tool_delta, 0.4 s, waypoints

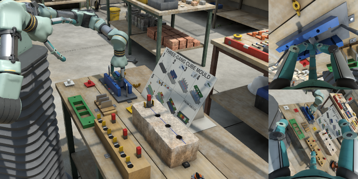R -279 364 1042, 38 58 72, 89 -2 -46, 142, tips 0 -82 147, 71 41 147, -71 41 147. L -83 752 1475, -4 100 5, 47 6 -88, 0, tips 0 10 145, 6 -5 143, -3 -5 144. Base. Camera 831, 0 49 87, 100 0 0

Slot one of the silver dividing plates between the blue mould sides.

R500500500 L500500513500500500538t500470478i468520468m531521465 B500500500
